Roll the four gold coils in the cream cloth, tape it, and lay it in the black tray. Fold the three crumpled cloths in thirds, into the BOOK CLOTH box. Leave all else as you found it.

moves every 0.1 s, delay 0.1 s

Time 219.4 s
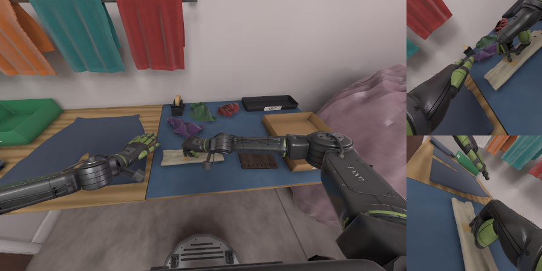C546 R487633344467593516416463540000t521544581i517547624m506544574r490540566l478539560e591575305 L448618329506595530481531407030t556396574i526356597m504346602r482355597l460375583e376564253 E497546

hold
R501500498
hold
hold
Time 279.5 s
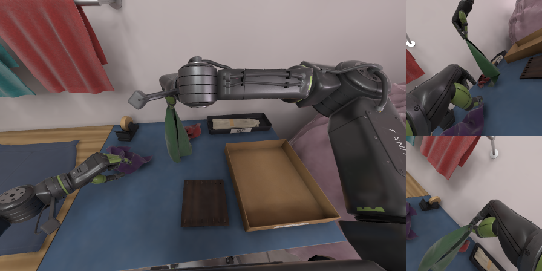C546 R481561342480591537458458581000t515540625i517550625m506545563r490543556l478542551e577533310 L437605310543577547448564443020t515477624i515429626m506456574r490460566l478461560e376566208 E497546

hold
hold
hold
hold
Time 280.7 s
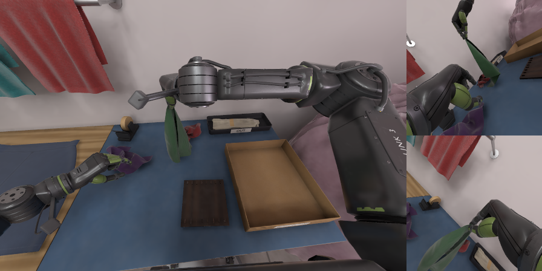C546 R481561342480591537458458581000t515540625i517550625m506545563r490543556l478542551e577533310 L437605310543577547448564443020t515477624i515429626m506456574r490460566l478461560e376566208 E497546

hold
hold
hold
hold
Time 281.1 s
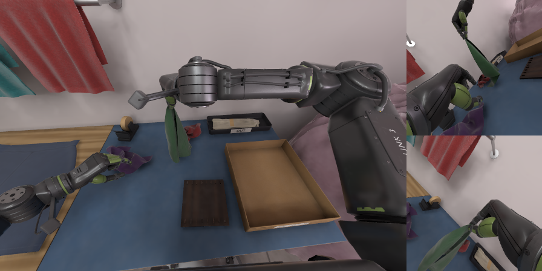C546 R481561342480591537458458581000t515540625i517550625m506545563r490543556l478542551e577533310 L437605310543577547448564443020t515477624i515429626m506456574r490460566l478461560e376566208 E497546

hold
hold
hold
hold
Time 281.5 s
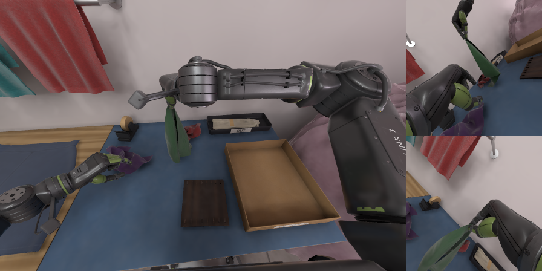C546 R481561342480591537458458581000t515540625i517550625m506545563r490543556l478542551e577533310 L437605310543577547448564443020t515477624i515429626m506456574r490460566l478461560e376566208 E497546

hold
R501498499500499500500 L501498500
R502497499500498500500 L502498501498500501500
R502496498500496500500 L502497502496499501500
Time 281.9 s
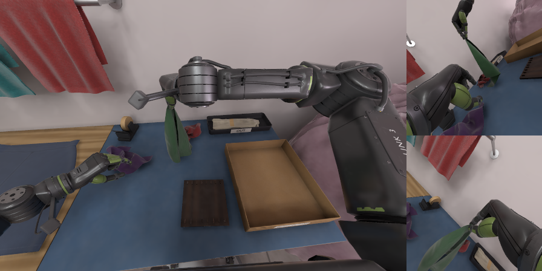C546 R480561342480591537458458580000t515540625i517550625m506545563r490543556l478542551e577533310 L437605310543577547448564443020t515477624i515429626m506456574r490460566l478461560e376566208 E497546

R502495498500494500500 L504496503494498502500
R503494498500492500500 L505494505491497502500
R503492497500491501500 L507493506489497502500
R503492497500490501500 L507493506489497502500
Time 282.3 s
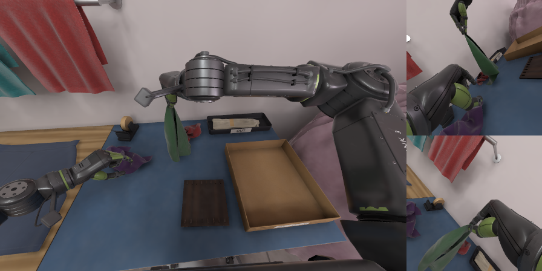C546 R481559342477591535451458576000t515540625i517550625m506545563r490543556l478542551e580534310 L437604312540582541449557436020t515477624i515429626m506456574r490460566l478461560e374558213 E497546

R503492497500489500500 L507493506489496501500
R503492497501488500500 L507493507488496500500
R503492496500487500500 L507492507487496500500
R503493496500487500500 L506492508487496500500
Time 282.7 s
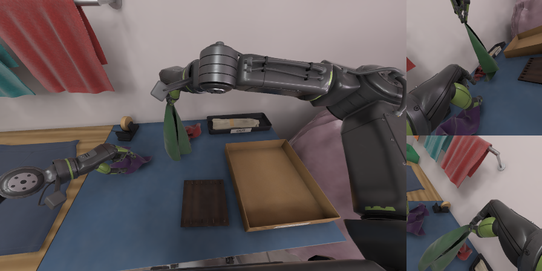C546 R481556341472591531439458567000t515540625i517550625m506545563r490543556l478542551e586535308 L440602314537589528451544425020t515477624i515429626m506456574r490460566l478461560e372551221 E497546

R503493496500486500500e510500496 L505493507488496499500
R503494497500486500500e510500496 L505493506489496498500
R503494497500487501500 L505493505489496497500
R503495497500487501500 L505493504490496496500
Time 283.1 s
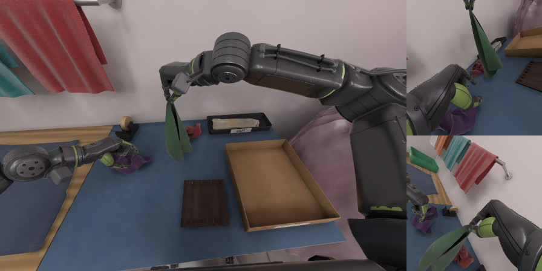C546 R482553339466591525427458554000t514540625i517550625m506545563r490543556l478542551e590535306 L442600317537592513456530415020t515477624i515429626m506456574r490460566l478461560e371553228 E497546

R503496497500486500500 L505494503492496495500
R503497497500486500500 L505495502493496494500
R502497497500486500500 L504495502493495494500
R502497498500486500500 L504495502493495493500
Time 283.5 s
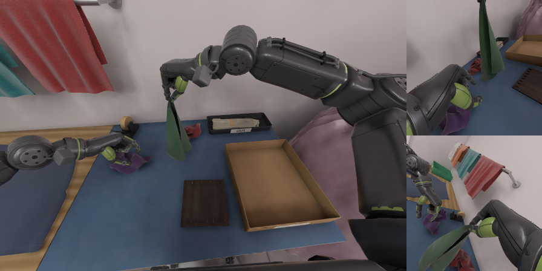C546 R482552338462591517418458538000t514540625i517550625m506545563r490543556l478542551e592538306 L444597318543590503463521410020t515477624i515429626m506456574r490460566l478461560e371554232 E497546

R502497497500486501500 L504495501493496492500
R503497497500487501500 L504496501493497491500
R503497497501487500500 L503496501493497491500
R502497498501486500500 L503496501493497491500
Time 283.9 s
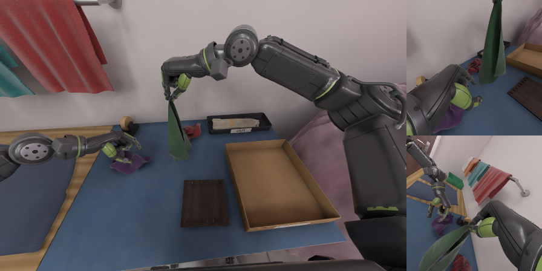C546 R483551337458590509412457521000t513540625i517550625m506545563r490543556l478542551e591543307 L445596319554584497471515405020t515477624i515429626m506456574r490460566l478461560e371554234 E497546

R501498498500486500500 L503496501493497490500
R502498498500486500500 L503497501493496489500
R502498497500486500500e487505505 L503497500493496489500
R502498498500487500500 L503497500493497489500
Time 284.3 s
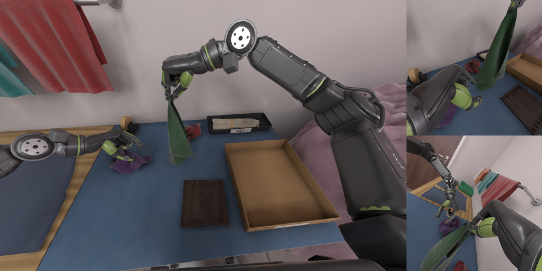C546 R483550336458591501409458502000t513540625i517550625m506545563r490543556l478542551e587548310 L447594320566574491477508403020t515477624i515429626m506456574r490460566l478461560e372555235 E497546

R502498498500488500500 L502497500494498490500
R502499498500490500500 L502498500495498491500
R502499498500493500500 L502499499496498493500
R501499498500495500500 L502499499498498495500
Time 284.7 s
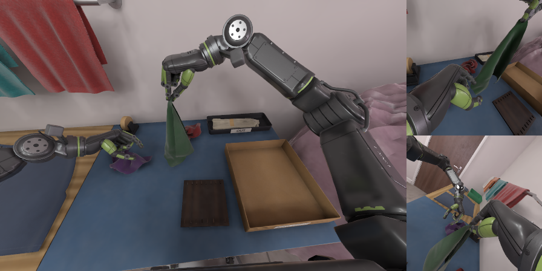C546 R483550335458591493411458485000t512540625i517549625m506545563r490543556l478542551e582550311 L448593320577562487482502402020t515477624i515429626m506456574r490460566l478461560e372555235 E497546

R501499499500496500500 L502498499499499496500
L501499499499500498500
L501499499
hold
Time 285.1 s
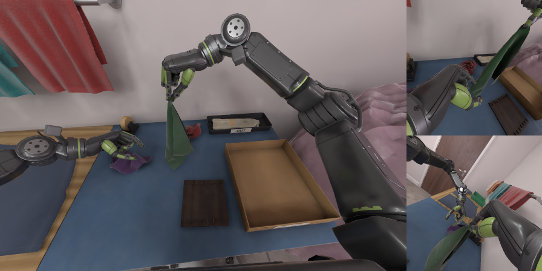C546 R483550335459591491412458480000t512540625i517549625m506545563r490543556l478542551e580550312 L448593320581557487484501401020t515477624i515429626m506456574r490460566l478461560e372556235 E497546

hold
hold
hold
hold
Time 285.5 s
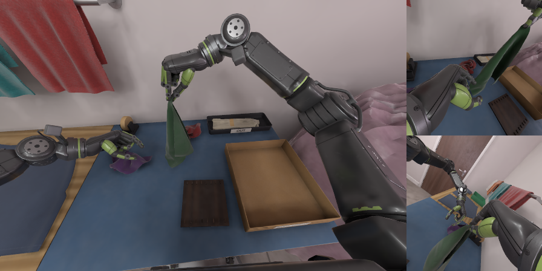C546 R483550335459591491412458480000t512540625i517549625m506545563r490543556l478542551e580550312 L448593320581557487483500401020t515477624i515429626m506456574r490460566l478461560e372556235 E497546

hold
hold
hold
hold
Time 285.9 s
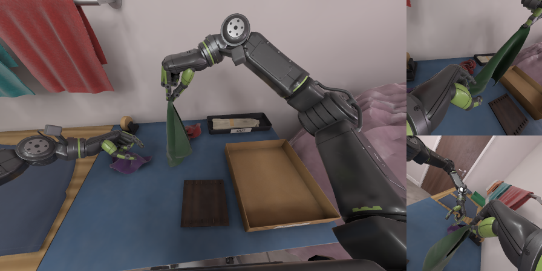C546 R483550335459591491412458480000t512540625i517549625m506545563r490543556l478542551e580550312 L448593320581557487483500401020t515477624i515429626m506456574r490460566l478461560e372556235 E497546

hold
hold
hold
hold
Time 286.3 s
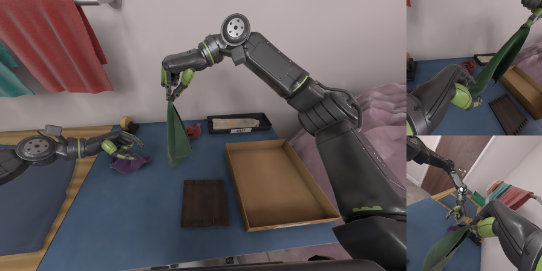C546 R483550335459591491412458480000t512540625i517549625m506545563r490543556l478542551e580550312 L448593320581557487483500401020t515477624i515429626m506456574r490460566l478461560e372556235 E497546

hold
hold
hold
hold
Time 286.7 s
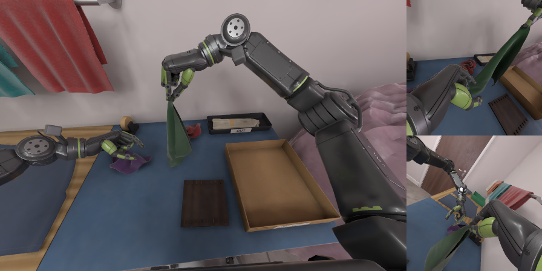C546 R483550335459591491412458480000t512540625i517549625m506545563r490543556l478542551e580550312 L448593320581557487483500401020t515477624i515429626m506456574r490460566l478461560e372556235 E497546

hold
hold
hold
hold
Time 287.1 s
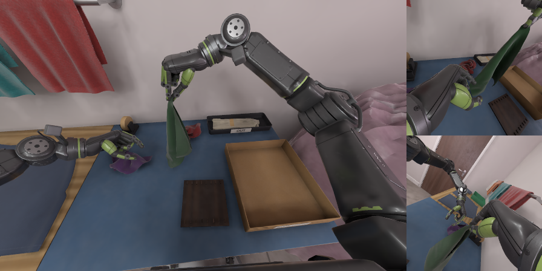C546 R483550335459591491412458480000t512540625i517549625m506545563r490543556l478542551e580550312 L448593320581557487483500401020t515477624i515429626m506456574r490460566l478461560e372556235 E497546

hold
Li500502500
L503499499500499500500t500498500i500504499
L505499499500497499500t501491499i501510498m500500498r500500498l501500498
L508501499500495499500t500498500i500503499m500500499r499500500l501500500
L511502498500493499500t500492498i501508498m500500498r500500499l500500499
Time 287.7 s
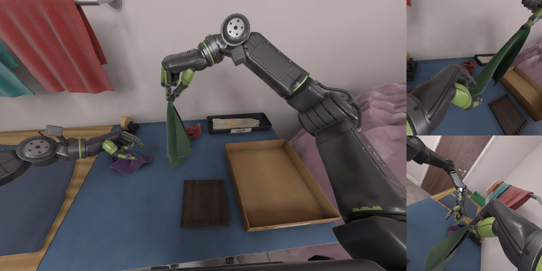C546 R483550335459591491412458480000t512540625i517549625m506545563r490543556l478542551e580550312 L449593320582557488485500401015t515475624i516433625m506456574r490460566l479461559e372556235 E497546

L515503498500491498500t499500500i500499500m500500501r500500501l500500501
L517503499500490498500t500493499i500505499m500500499r500499499l500500499
L516502499500491498500t500502501i499497501m500500501r500500501l500500501
L514502499500493498500t500504501i499495501m500500501
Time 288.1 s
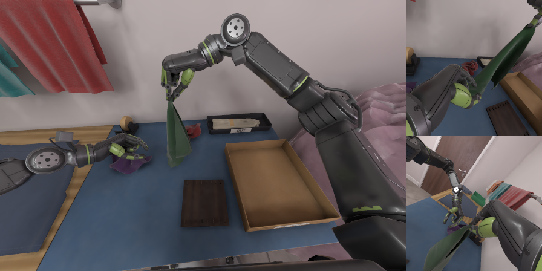C546 R483550335459591491412458480000t512540625i517549625m506545563r490543556l478542551e580550312 L455594320584555498498500400008t515470623i516437624m506457573r490460565l479461559e372556235 E497546

L513503499500494498500
L512503498500494499500
L513503498500494499500i500499501
L513503499500494499500
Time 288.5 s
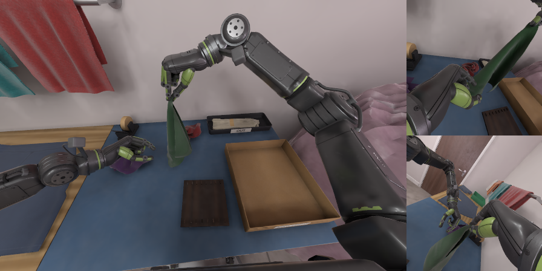C546 R483550335459591491412458480000t512540625i517549625m506545563r490543556l478542551e580550312 L460596320585552506507500400014t515473624i515433625m506457574r490460566l478461560e372557237 E497546

L515504499500494499500
L516505499500494499500
L518506500500493499500
L518506500500494499500
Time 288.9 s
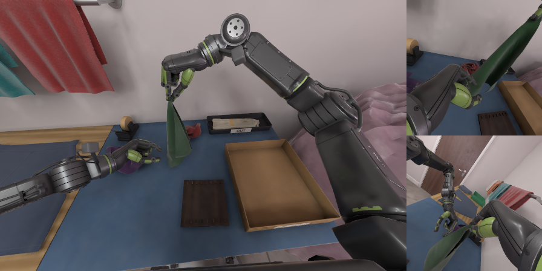C546 R483550335459591491412458480000t512540625i517549625m506545563r490543556l478542551e580550312 L466598320585551514516500401015t515474624i515432626m506457574r490460566l478461560e373561240 E497546

L518506500501495499500
L518507501501495500500
L519508503500495500500
L518509504500496500500
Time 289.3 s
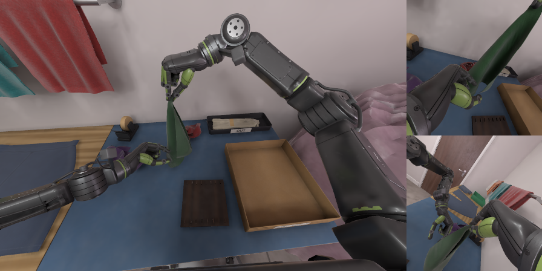C546 R483550335459591491412458480000t512540625i517549625m506545563r490543556l478542551e579550312 L473601321584550521524500403015t515474624i515432626m506457574r490460566l478461560e375570247 E497546

L516509504
L513507503500498501500
L510505502
L506503501
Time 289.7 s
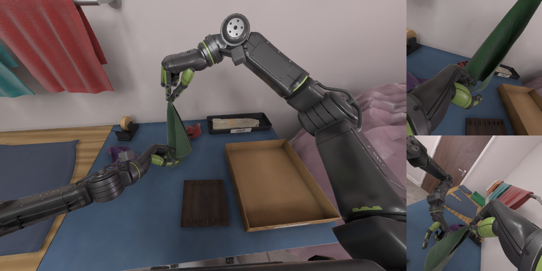C546 R483550335459591491412458480000t512540625i517549625m506545563r490543556l478542551e579550312 L480605323583550525528500404015t515474624i515432626m506457574r490460566l478461560e379579253 E497546

L503501500
hold
hold
hold
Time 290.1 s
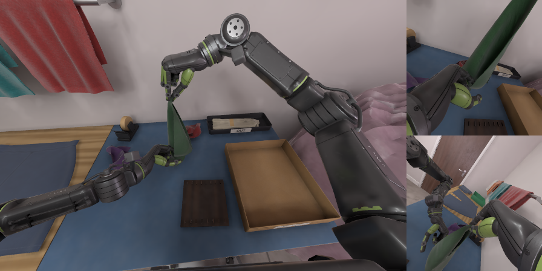C546 R483550335459591491412458480000t512540625i517549625m506545563r490543556l478542551e579550312 L481606324583550525529500404015t515474624i515432626m506457574r490460566l478461560e381581254 E497546

hold
hold
hold
hold
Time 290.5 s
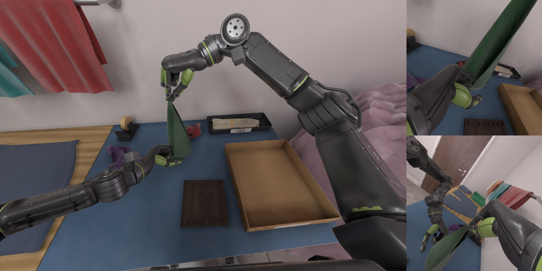C546 R483550335459591491412458480000t512540625i517549625m506545563r490543556l478542551e579550312 L481606324583550525529500404015t515474624i515432626m506457574r490460566l478461560e381581254 E497546

hold
hold
hold
hold
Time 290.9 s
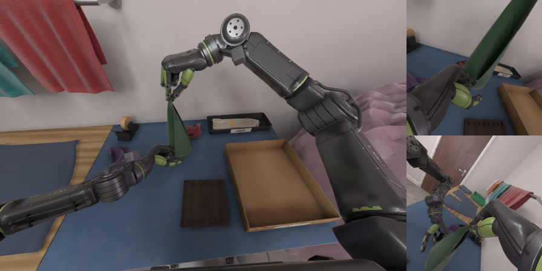C546 R483550335459591491412458480000t512540625i517549625m506545563r490543556l478542551e579550312 L481606324583550525529500404015t515474624i515432626m506457574r490460566l478461560e381581254 E497546

hold
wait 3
L500496499t500495500i500506500
L499493500
L498492500i500506499
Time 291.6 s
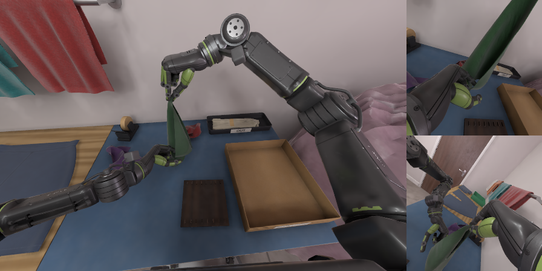C546 R483550335459591491412458480000t512540625i517549625m506545563r490543556l478542551e579550312 L481606324583550525529500404013t515473624i515433626m506457574r490460566l478461560e380581254 E497546

L498493500t500496500i501507500
L499495500
Lt500496500i501505500
Lt500496500i501506499
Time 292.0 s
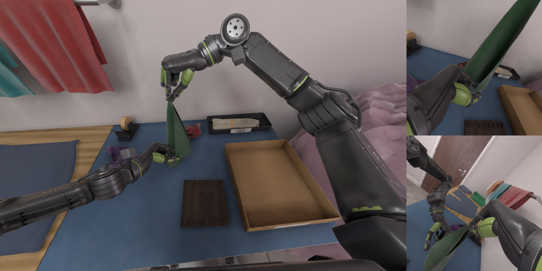C546 R483550335459591491412458480000t512540625i517549625m506545563r490543556l478542551e579550312 L480603324583550525529500404003t515467624i516442626m506457574r490460566l478461560e380579254 E497546

Li500506499
Lt500496500i500505500
Lt500496500
Lt500495500i501504499
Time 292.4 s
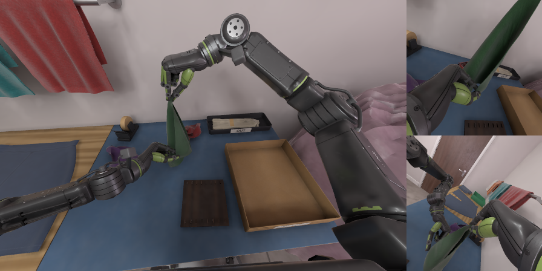C546 R483550335459591491412458480000t512540625i517549625m506545563r490543556l478542551e579550312 L480603324583550525529500404000t515464624i517448625m506457574r490460566l478461560e380579254 E497546

Lt500494500i501505499
Lt500493499
Lt500492499
Lt500492497i501506498
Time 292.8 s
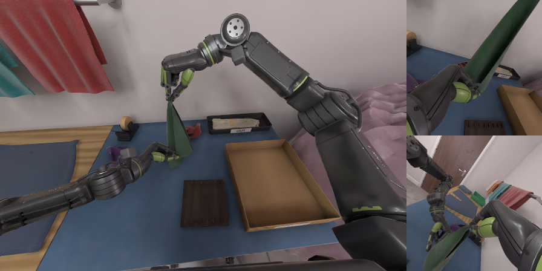C546 R483550335459591491412458480000t512540625i517549625m506545563r490543556l478542551e579550312 L480603324583550525529500404000t515462626i517447626m506457574r490460566l478461560e380579254 E497546

Lt501485495i502514495m500500498r500499498l501500498
Lt502478491i504521491m500500497r500500497
Lt502475490i504522490m500500497r500500497l501500497
Lm500500497r500500497
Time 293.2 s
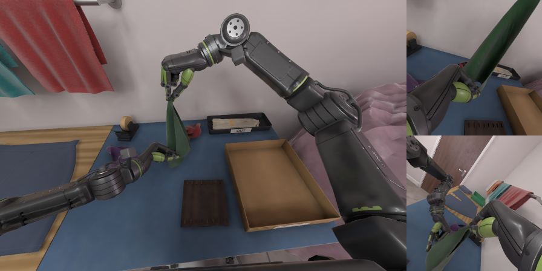C546 R483550335459591491412458480000t512540625i517549625m506545563r490543556l478542551e579550312 L480603324583550525529500404000t516461625i516448626m506456572r490460564l479461558e380579254 E497546

Lm500500497r500500497l501500497
Lm500500497r500500497
Lm500500497r500500497l500500498
Lm500500497r500500497l500500498
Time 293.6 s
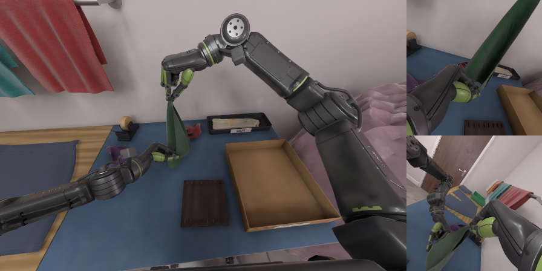C546 R483550335459591491412458480000t512540625i517549625m506545563r490543556l478542551e579550312 L480603324583550525529500404000t516461625i516448626m506456568r490460560l479461555e380579254 E497546

Lm500500497l500500498
Lm500500497r500499498l500499498
hold
Lm500499498l500499499
Lr499499499l500499499
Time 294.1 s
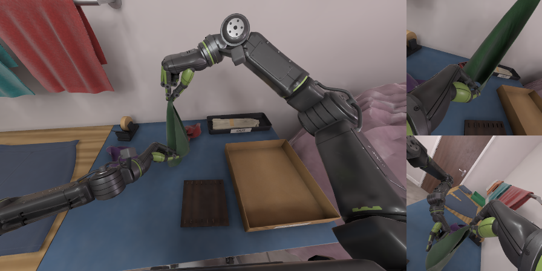C546 R483550335459591491412458480000t512540625i517549625m506545563r490543556l478542551e579550312 L480603324583550525529500404000t516461625i516448626m506456564r490459557l479460552e380579254 E497546

Lm500499499
Lr500499499l500499499
Lr500499499
Lr500498499
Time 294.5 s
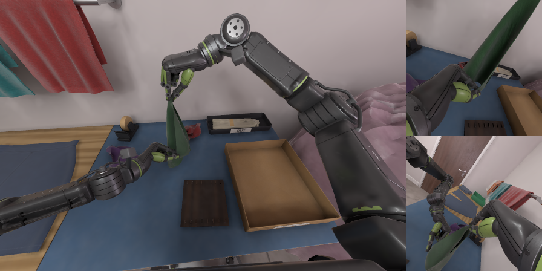C546 R483550335459591491412458480000t512540625i517549625m506545563r490543556l478542551e579550312 L480603324583550525529500404000t516461625i516448626m506455563r490458556l478459551e380579254 E497546

hold
hold
hold
hold
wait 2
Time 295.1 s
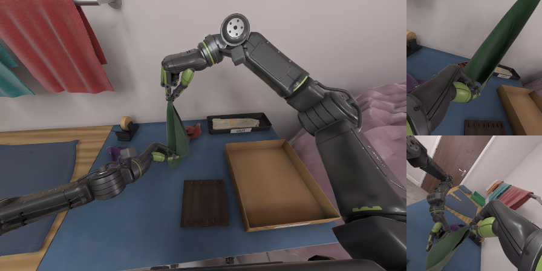C546 R483550335459591491412458480000t512540625i517549625m506545563r490543556l478542551e579550312 L480603324583550525529500404000t516461625i516448626m506455563r490457556l478458551e380579254 E497546

hold
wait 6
R503499499 L501498499
R504498499500502500500 L500497499500500501500
R506497499500504500500 L499495500500500503500
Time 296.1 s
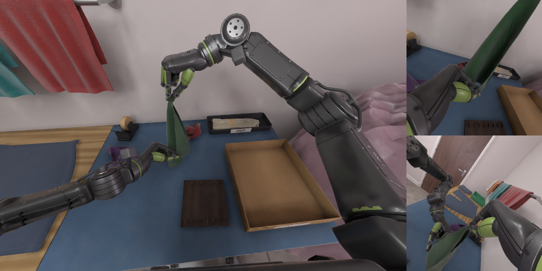C546 R483550335459591491412458480000t512540625i517549625m506545563r490543556l478542551e580550312 L480603324583550525529500404000t516461625i516448626m506455563r490457556l478458551e380579254 E497546

R509497500500505499500 L499494500501501504500
R511497501500507499500 L498492501501501506500
R513496501500510499500 L497491502501501507500e498487507
R516495501500512499500 L497488502501502508500
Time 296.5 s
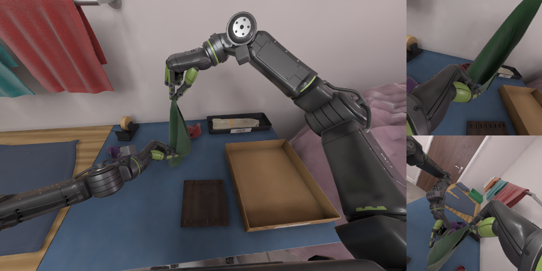C546 R486549336459591494410459487000t512540625i517549625m506545563r490543556l478542551e584549311 L479601325580555525528503404000t516461625i517448626m506455563r490457556l478458551e379576255 E497546

R518495502500513498500e522490491 L496486502501502509500
R518496502499514498500e522489490 L496485502501502510500
R518497501499514499500e522490489 L496485503501502511500
R517498501499514499500 L497485503501502511500
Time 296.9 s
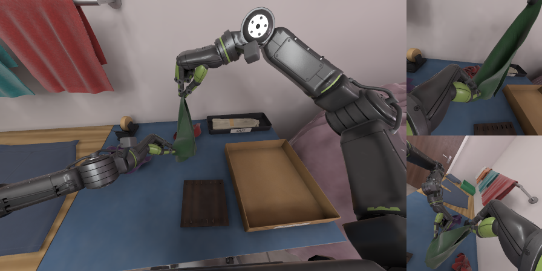C546 R493548337461592501408461505000t512540625i517550625m506545563r490543556l478542551e593546307 L476597326573564524525507403000t517461625i517449626m506455563r490457556l478458551e378570258 E497546

R517498502500514498500 L498485503501502510500
R517499502500514498500 L498485503501502510500
R516500501500515498500 L497485504501501510500
R516501501499515498500 L498485504501501510500
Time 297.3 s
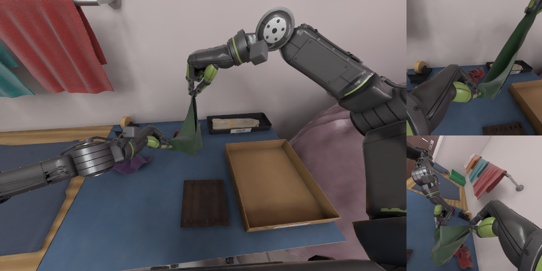C546 R500548338464593508411463525000t512540625i517550625m506545563r490543556l478542551e602542302 L475591327563574523521512403000t517461625i517449626m506455563r490457556l478458551e379566262 E497546

R515501501499514498500 L499485504501502510500
R515502501500514498500 L499486504501502511500
R515503501500514498500 L499486504501502511500
R514504501499515498500 L499486503501502510500
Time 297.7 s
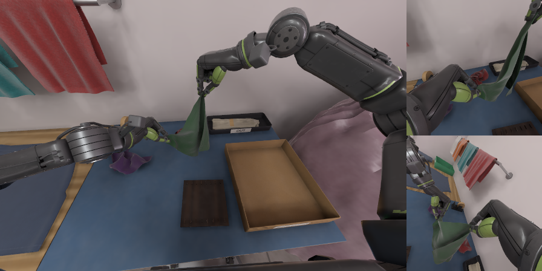C546 R507549339469594514417465544000t512540625i517550625m506545563r490543556l478542551e607539297 L473585329551583522516516403000t517461625i517449626m506455563r490457556l478458551e381562268 E497546

R513505501499515498500 L499486504501502510500
R513506501500514498500e507492492 L500487504502502510500
R513507501500514498500 L501487504502502510500
R513507500500515498500 L501488504501502510500
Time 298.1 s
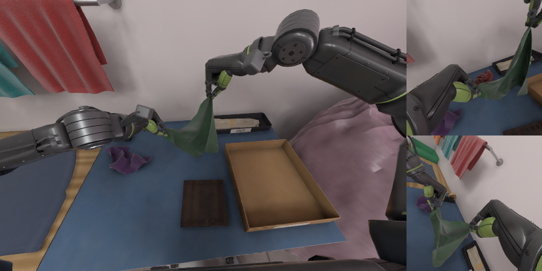C546 R513552341475595520428468561000t512541625i517550625m506545563r490543556l478542551e611536293 L472580331539589523511520403000t517461625i517449626m506455563r490457556l478458551e384557273 E497546

R512508500499515498500 L501488504501501510500
R511509501499514498500 L502488504501501510500
R511510501500514498500 L502488504501502510500
R511511500500514498500 L502488504501502511500
